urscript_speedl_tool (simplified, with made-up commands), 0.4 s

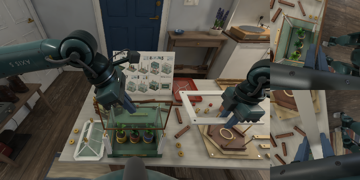R 330 389 261, 0 100 -1, 0 -1 -100, 26. L -10 289 242, 48 87 -1, 1 -2 -100, 4. Base. Head 0 42. Camera 634, 0 67 74, 100 0 0

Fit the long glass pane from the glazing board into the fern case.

right: speedl(in_tool([0.000, 0.000, 0.000, 0.00, 0.00, 0.00]), a=5)
right: rq_move(214)
left: speedl(in_tool([-0.010, 0.003, 0.017, 0.01, 0.00, 0.00]), a=5)
left: rq_move(251)
set_base([0.000, 0.000, 0.000])
set_head([0.00, 0.00])
